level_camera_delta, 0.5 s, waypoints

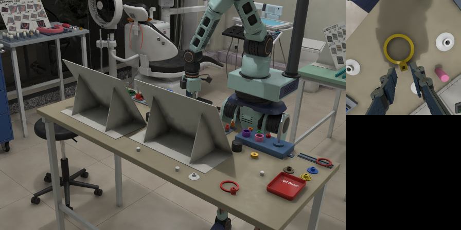R 101 759 1700, 0 100 0, 33 0 -94, 30. Base. Camera 1676, 1 41 91, 100 -3 0

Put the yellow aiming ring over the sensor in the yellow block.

R501527501500498499500 B500500500
